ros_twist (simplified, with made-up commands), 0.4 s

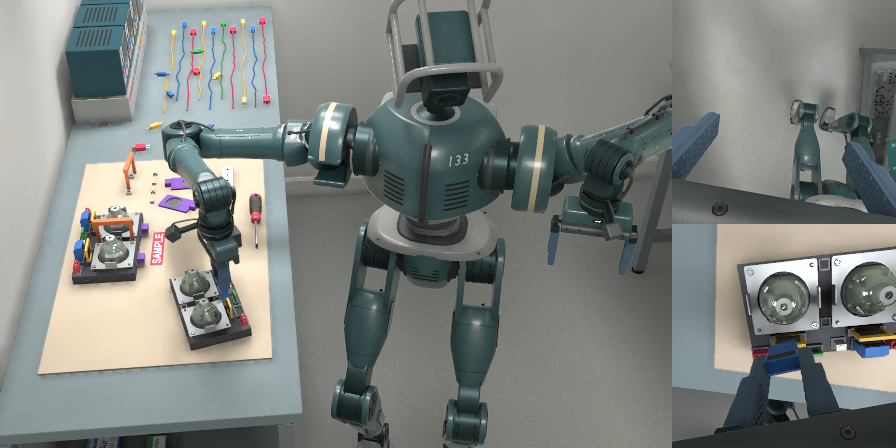R 348 -377 136, 1 -1 -100, -77 -64 0, 27. L 365 316 323, 0 0 -100, 0 -100 0, 110. Base. Camera 1626 165 1339, -77 -18 -61, -22 97 -1

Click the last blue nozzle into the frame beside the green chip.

right_twist: {linear: {x: -0.038, y: 0.043, z: -0.091}, angular: {x: 0.00, y: 0.00, z: -0.23}}
right_gripper: {position: 0.017}
left_twist: {linear: {x: 0.000, y: 0.000, z: 0.000}, angular: {x: 0.00, y: 0.00, z: 0.00}}
left_gripper: {position: 0.110}
cmd_vel: {linear: {x: 0.000, y: 0.000}, angular: {z: 0.000}}
